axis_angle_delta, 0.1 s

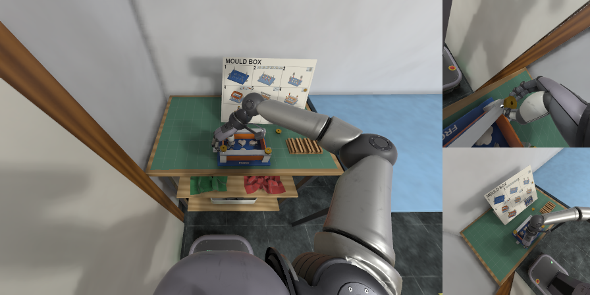R 457 -9 884, 0 0 -100, -25 97 0, 20, tips 13 21 104, 20 55 105, 6 54 105, -9 36 47. Base. Head 0 54. Camera 124 -2 1352, 58 0 -81, 0 -100 0

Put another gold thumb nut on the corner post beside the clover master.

position: 0.0 -0.2 -0.1; rotation: -0.65 0.07 0.76 0.8; gripper: 0.5; thumb: 0.1 1.1 -0.3; index: -0.1 -0.7 -0.2; middle: 0.0 -0.6 -0.2; ring: 0.0 0.0 0.0
base: 0.0 0.0 0.0
